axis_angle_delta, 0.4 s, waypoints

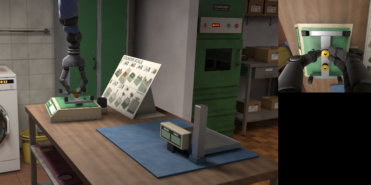R 708 187 119, -1 0 -100, 96 -26 -1, 19, tips 0 -21 176, 15 20 178, -15 20 178. Base. Camera 44 -1461 493, 53 82 -21, 85 -53 3

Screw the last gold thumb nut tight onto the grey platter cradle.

position: 0.0 0.2 0.0; rotation: -0.01 0.00 -1.00 39.1; gripper: 0.0; thumb: 0.0 2.0 -0.8; index: 0.0 -1.6 -0.6; middle: 0.0 -1.5 -0.5
base: 0.0 0.1 0.0
